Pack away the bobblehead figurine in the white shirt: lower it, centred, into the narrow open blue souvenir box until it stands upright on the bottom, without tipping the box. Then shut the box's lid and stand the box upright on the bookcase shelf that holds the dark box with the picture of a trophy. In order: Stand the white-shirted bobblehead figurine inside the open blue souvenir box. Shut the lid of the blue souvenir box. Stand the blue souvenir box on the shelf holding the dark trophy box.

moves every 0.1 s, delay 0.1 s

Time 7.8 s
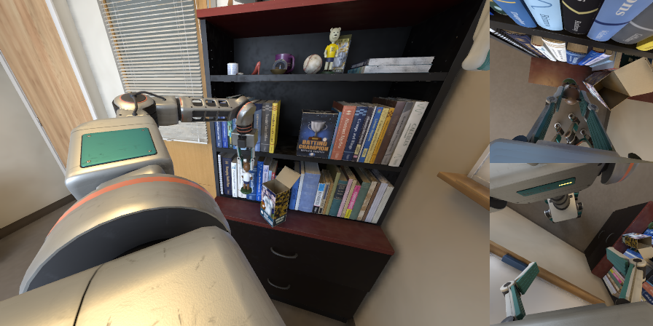C527 R560499273500600500452500588144e568472199 L505587422507598518593500464036e428521368

L533461486500535501500
L542471490500531500500
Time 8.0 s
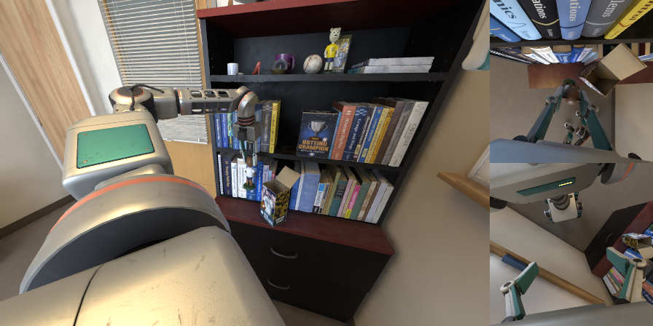C527 R560499273500600500452500588144e568472199 L510579419510598517584501445036e429517367

L548480493499528500500
L552488496500523499500
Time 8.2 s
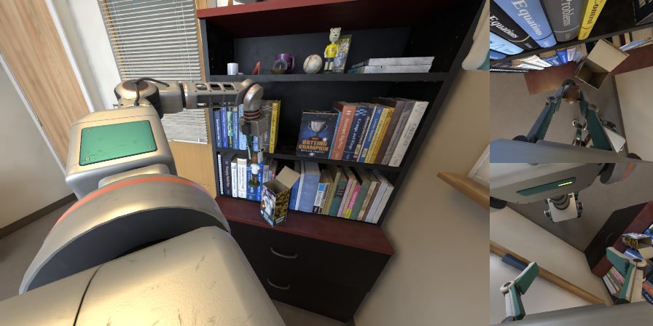C527 R560499273500600500452500588144e568472199 L516574417512598514572501431036e433514367

L552494498500519499500
L547498500500514499500
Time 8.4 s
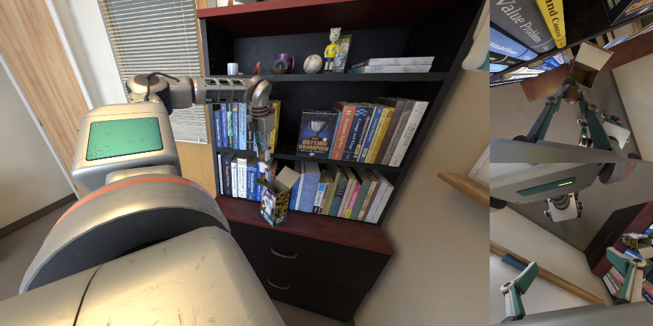C527 R560499273500600500452500588144e568472199 L525572416514598512562501422036e440510368

L539500501501511499500
L528501501501508499500
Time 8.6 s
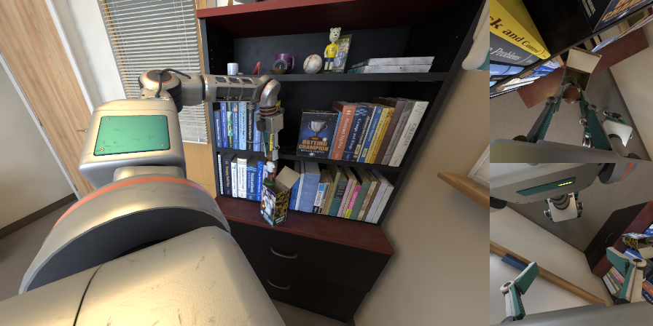C527 R560499273500600500452500588144e568472199 L533572416514598510556500417036e447508369

L519501501501505499500
L510500501500503499500
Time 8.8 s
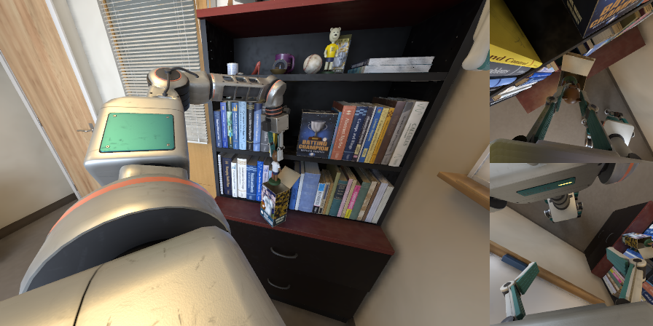C527 R560499273500600500452500588144e568472199 L538572416515598510552501414036e452507370

hold
hold
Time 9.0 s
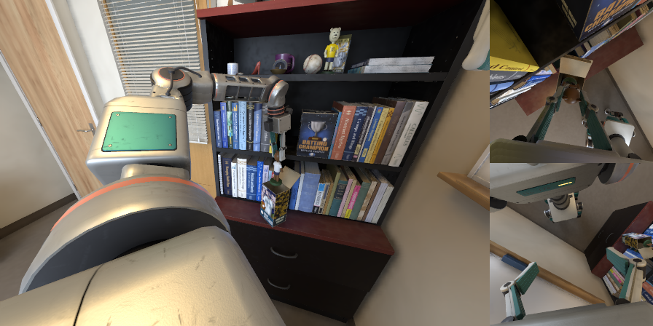C527 R560499273500600500452500588144e568472199 L539572416516598510550500414036e454507370

hold
hold
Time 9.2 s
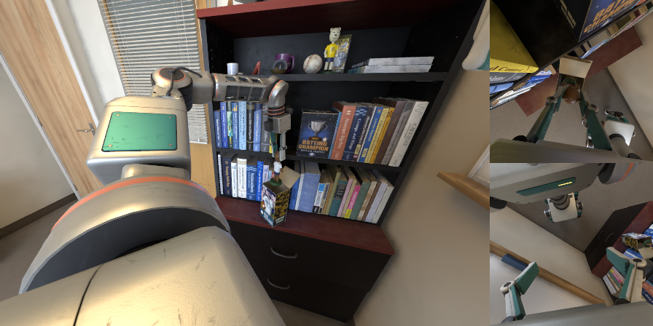C527 R560499273500600500452500588144e568472199 L540572416516598510550500413036e455507370

hold
hold
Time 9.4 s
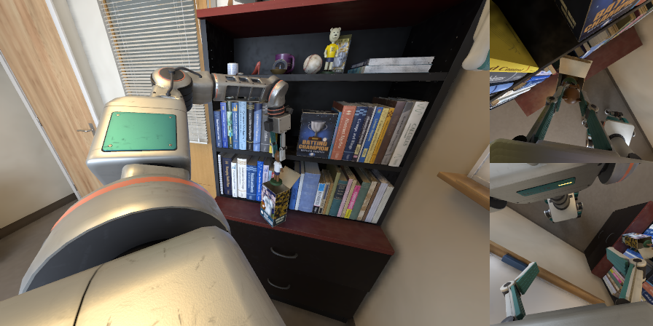C527 R560499273500600500452500588144e568472199 L540572417516598510550500413036e455507370

L499499500
hold
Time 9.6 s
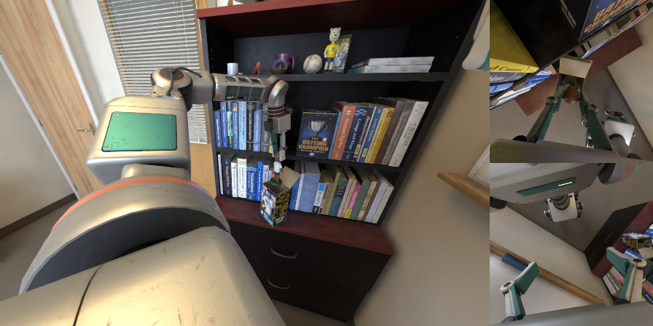C527 R560499273500600500452500588144e568472199 L539572417516598510550500413036e455507370

hold
hold
L500501499
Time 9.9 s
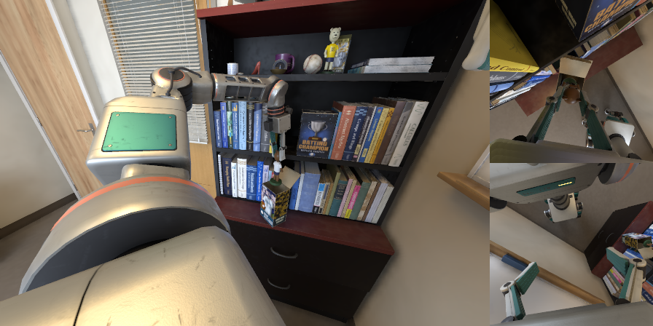C527 R560499273500600500452500588144e568472199 L539572417516598510550500414036e454507370

L500503499
L500506498
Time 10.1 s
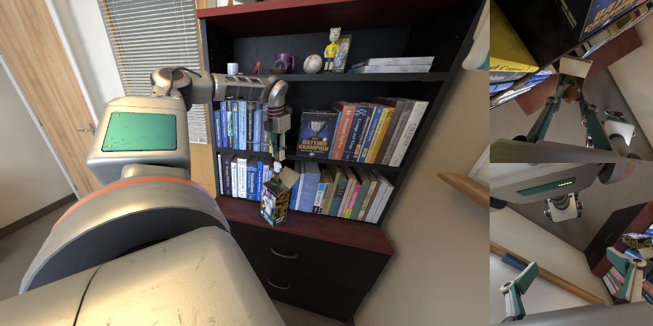C527 R560499273500600500452500588144e568472199 L539572416516598510550500414036e454507370

L500510497
L500517497500500499500
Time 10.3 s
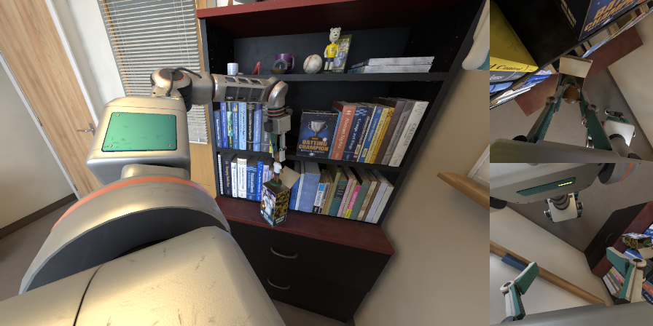C527 R560499273500600500452500588144e568472199 L539573416516598510550500414036e454507370

L500524498e494515507
L500532498
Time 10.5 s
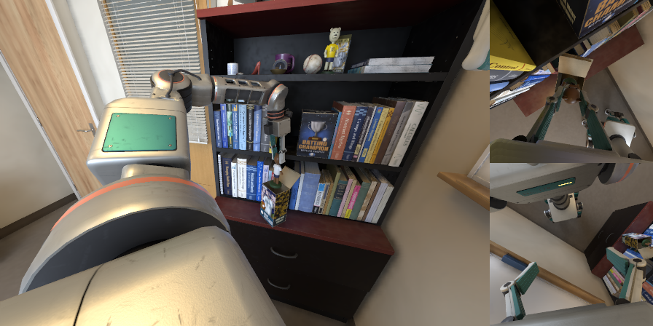C527 R560499273500600500452500588144e568472199 L539576416516598510550500414036e454508371

L500539499
L500545500
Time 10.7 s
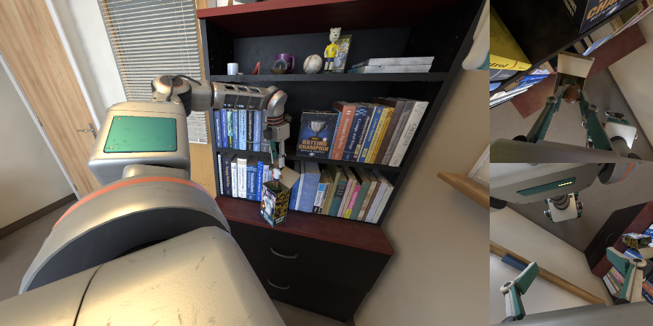C527 R560499273500600500452500588144e568472199 L539582415517598510550500414036e453511372

L500550500
L500551500
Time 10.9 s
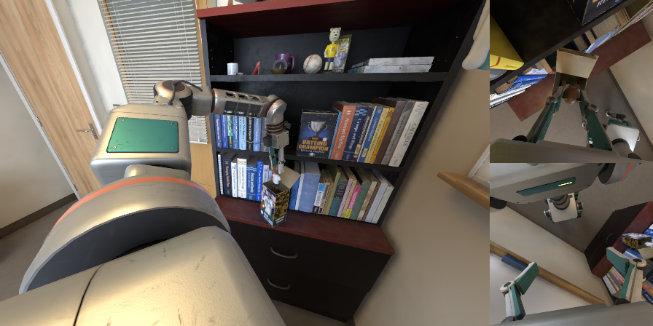C527 R560499273500600500452500588144e568472199 L539590415517598510550500414036e452514374

L500552500
L500551500
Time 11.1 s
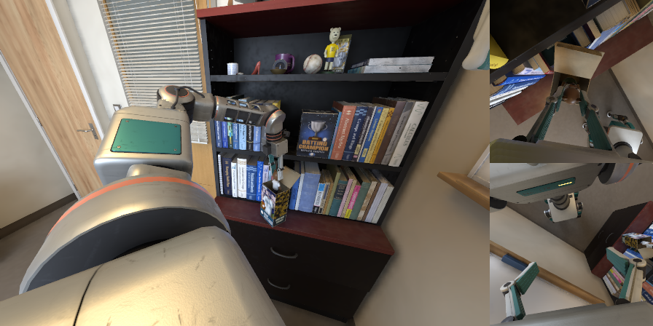C527 R560499273500600500452500588144e568472199 L539598415516598509550500414036e453517375

L500550499e504520508
L500547499e505520508
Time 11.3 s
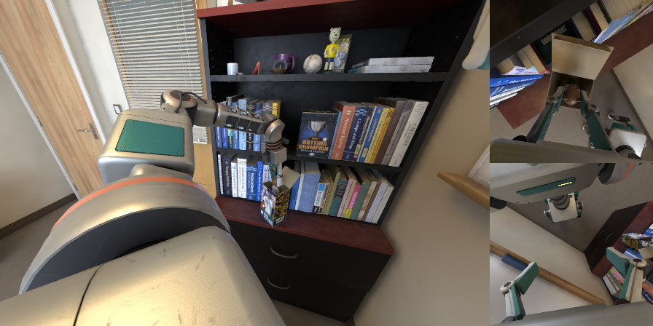C527 R560499273500600500452500588144e568472199 L539607415517598509550500414036e453520377

L500544499e505519507
L500538500
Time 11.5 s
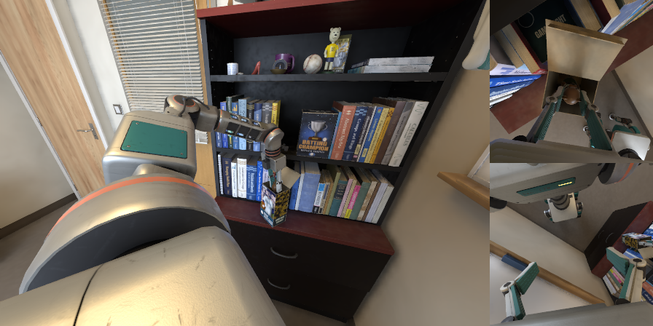C527 R560499273500600500452500588144e568472199 L539613415516598509550500414036e454523378

L500531500
L500521500
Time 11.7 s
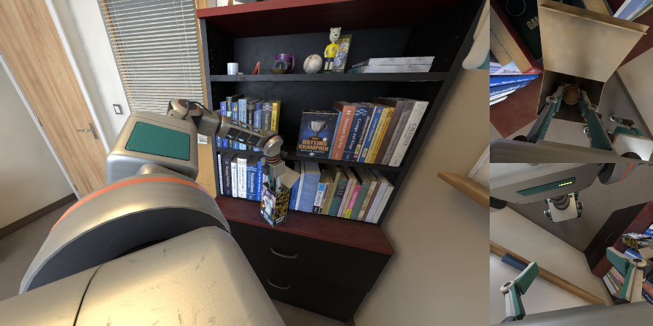C527 R560499273500600500452500588144e568472199 L539621415517598509550500414036e456526379

L500514500
L500508500
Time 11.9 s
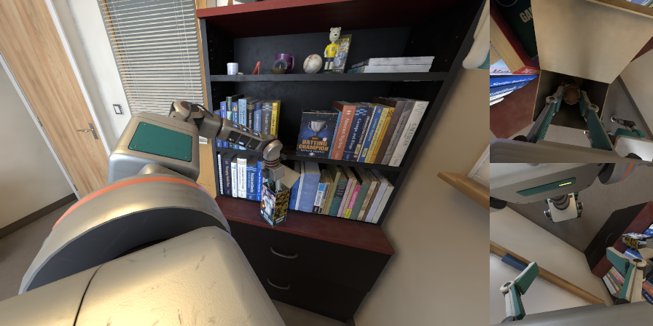C527 R560499273500600500452500588144e568472199 L539625415517598510550500414036e456528379

L500504500
hold
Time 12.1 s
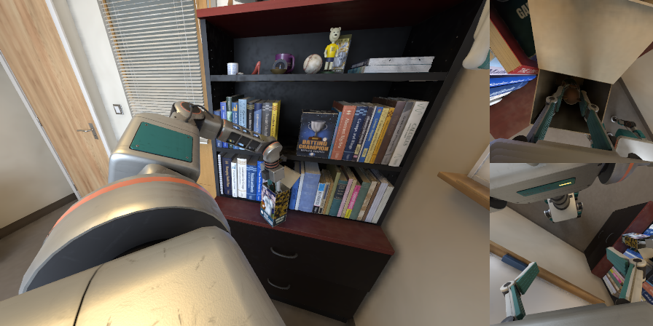C527 R560499273500600500452500588144e568472199 L540626415517598510550500413036e457528380

L499501500
hold
hold
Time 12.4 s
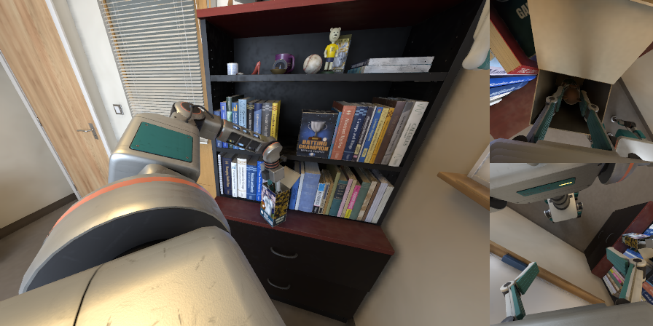C527 R560499273500600500452500588144e568472199 L540626415517598510550500413036e457528380

L500502500500499501510
L500502500500499501509
